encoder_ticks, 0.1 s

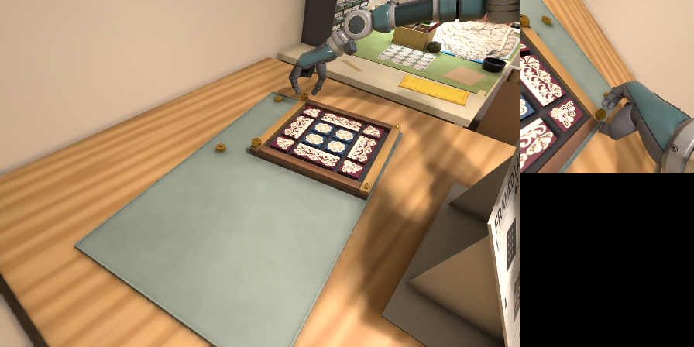R joints 65 75 -85 72 104 -32 -23, 565 -500 66, 4 0 -100, 99 16 4, 32, tips 15 23 124, 24 70 125, 6 70 125, -10 40 66, -21 39 60. Torso joints 662. Base. Camera 407 396 522, 23 -71 -66, -94 -34 3
2783,2907,1086,2870,3237,1686,1791,32,15,23,124,24,70,125,6,70,125,-10,40,66,-21,39,60,662,0,0,2048

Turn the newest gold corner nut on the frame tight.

2703,2865,1223,2768,3387,1555,1474,32,14,24,124,23,70,125,6,69,125,-10,40,66,-22,39,60,662,0,0,2048
